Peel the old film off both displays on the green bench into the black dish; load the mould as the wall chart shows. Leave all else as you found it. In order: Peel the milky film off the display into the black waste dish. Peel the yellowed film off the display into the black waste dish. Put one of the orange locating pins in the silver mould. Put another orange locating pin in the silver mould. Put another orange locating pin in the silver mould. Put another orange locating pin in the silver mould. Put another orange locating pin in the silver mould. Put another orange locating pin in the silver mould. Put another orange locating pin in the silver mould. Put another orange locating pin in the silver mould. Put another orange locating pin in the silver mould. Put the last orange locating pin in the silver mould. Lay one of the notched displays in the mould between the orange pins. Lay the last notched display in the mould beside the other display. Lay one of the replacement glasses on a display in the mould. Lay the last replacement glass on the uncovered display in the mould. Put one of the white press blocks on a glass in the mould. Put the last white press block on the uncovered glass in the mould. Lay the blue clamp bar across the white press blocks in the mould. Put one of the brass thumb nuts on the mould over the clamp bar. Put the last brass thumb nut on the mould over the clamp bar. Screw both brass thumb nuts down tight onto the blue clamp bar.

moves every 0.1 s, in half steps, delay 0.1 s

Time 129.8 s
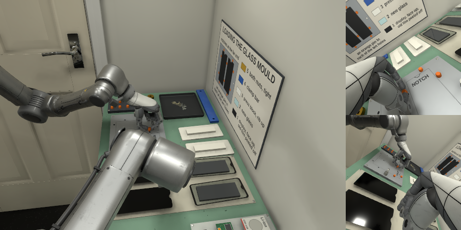C535 R496629361500599512502488599000t522547587i519551634m507547580r489544572e447585258 L481649435506600494401505485001t518462622i519437624m507452574r489456566e375636450

L501506502
L500506500
L497508499
L495508499
hold
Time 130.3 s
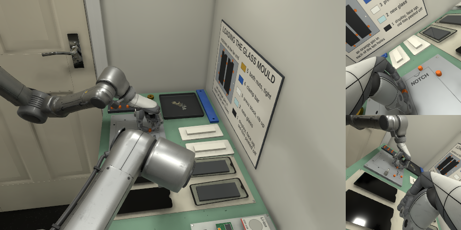C535 R496629361500599512502488599000t522547587i519551634m507547580r489544572e448585258 L482651436506600494401505485001t518462622i519437624m507452574r489456566e374637450

L497502499
hold
hold
Lt500499500
Li500501500
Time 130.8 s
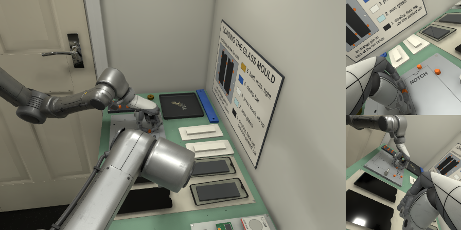C535 R496629361500599512502488599000t522547587i519551634m507547580r489544572e448585258 L481651435506600494401505485001t518462622i519437624m507452574r489456566e374637450

Lt500501500i500499500
hold
Lt500501500i500499500
Lt500501500i500498500
Lt500502500
hold
L498494501
L498480501500498500500i499499500
L498464501500494500500i499499500m500500501r500500501
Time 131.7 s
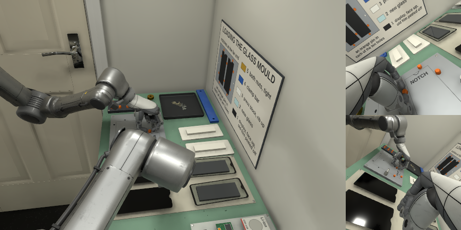C535 R496629361500599512502488599000t522547587i519551634m507547580r489544572e447585259 L481650436506600494401505484005t517465622i519435624m507452574r489456566e374637450

L492442507500484500500m500500502r500501503
L483430519500474500500m500500502r500501504
L466448548500468500500m500500502
L449476574500466500500m500500502r500500502
L437494591501466502500m500500502
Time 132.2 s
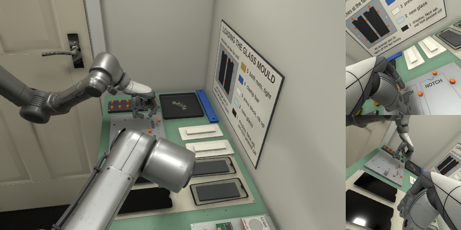C535 R496629361500599513502487599000t522547587i519551634m507547580r489544572e448585258 L475638445508600495407506463005t517465622i518434624m507453577r489457570e374637450

L437498593501466502500m500500502r500500501
L437500593501466502500m500500502
L438500592500466500500m500500502e455500522
L442506586500468500500
L449516574503472501500
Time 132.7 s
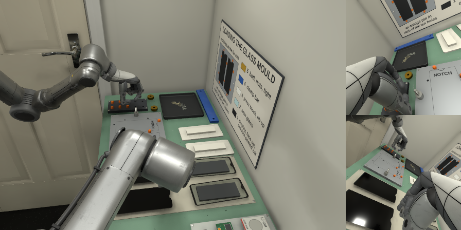C535 R496629361500599512502488599000t522547587i519551634m507547580r489544572e447585258 L460638469509600497423505437005t517465622i518434624m507453580r489457571e362638455

L466538548503482501500
L484556521
L496552505
L497536499
L497522499
